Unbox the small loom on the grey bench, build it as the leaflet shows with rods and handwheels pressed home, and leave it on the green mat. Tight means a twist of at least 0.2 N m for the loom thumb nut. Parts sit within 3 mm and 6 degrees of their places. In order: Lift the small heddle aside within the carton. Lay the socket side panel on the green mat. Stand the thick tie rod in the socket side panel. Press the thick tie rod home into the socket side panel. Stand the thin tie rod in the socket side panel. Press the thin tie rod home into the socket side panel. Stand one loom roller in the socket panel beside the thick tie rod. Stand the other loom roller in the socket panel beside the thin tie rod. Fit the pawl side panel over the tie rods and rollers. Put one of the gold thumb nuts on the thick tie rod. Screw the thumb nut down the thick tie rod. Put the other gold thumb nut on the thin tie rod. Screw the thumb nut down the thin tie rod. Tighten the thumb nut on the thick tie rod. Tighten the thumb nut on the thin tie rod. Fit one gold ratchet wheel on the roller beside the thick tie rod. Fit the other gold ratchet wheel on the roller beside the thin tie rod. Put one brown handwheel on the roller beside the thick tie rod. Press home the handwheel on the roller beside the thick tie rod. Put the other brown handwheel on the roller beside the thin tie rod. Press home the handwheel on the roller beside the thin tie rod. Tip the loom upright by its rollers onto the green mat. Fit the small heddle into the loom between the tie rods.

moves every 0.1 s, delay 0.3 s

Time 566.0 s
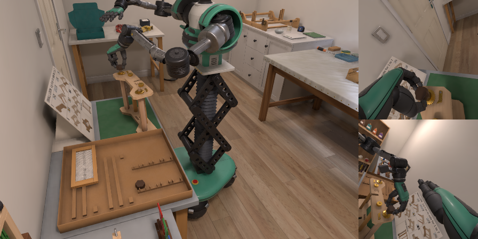C533 R415579597493589456481455413030t555604574i527644597m504654602r483645597l460623585e470570703 L420617564499600502590502456030t516477624i524431625m506433625r490457556l478458551e497586488

L500503500
L500503500
L500503500
L500503500
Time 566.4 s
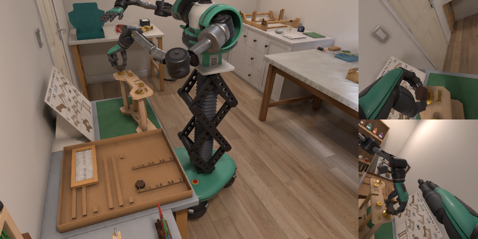C533 R415579597493589456481455413030t555604574i527644597m504654602r483645597l460623585e470570703 L420618564499600502590502456030t516477624i524431625m506433625r490457556l478458551e497586488

L500503500
L501503500
L501503500
L500503500
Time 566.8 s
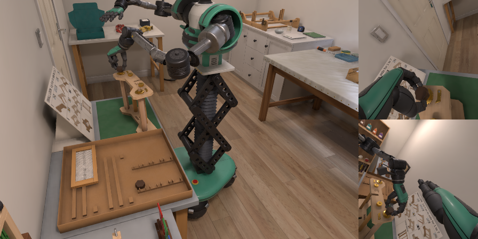C533 R415579597493589456481455413030t555604574i527644597m504654602r483645597l460623585e470570703 L420619564499600502590502456030t516477624i524431625m506433625r490457556l478458551e497587489

L500503500
L500504500t500486497
L500500500
hold
